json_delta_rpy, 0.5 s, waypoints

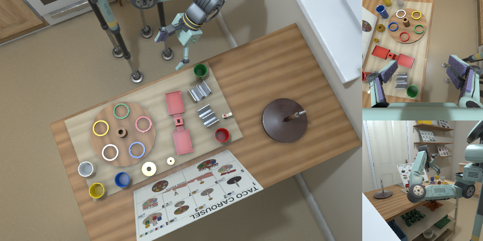R 522 -100 242, -5 -57 -82, -99 14 -3, 110. Base. Camera 849 -309 1120, -13 11 -99, 62 78 0

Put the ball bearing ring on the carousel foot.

{"arm": {"position": {"x": 119.8, "y": -156.1, "z": -56.2}, "rotation": {"roll": -2.8, "pitch": 3.3, "yaw": 33.3}, "grip": 0.62}, "base": {"forward": -0.1, "left": -0.2, "turn_left": 0.0}}
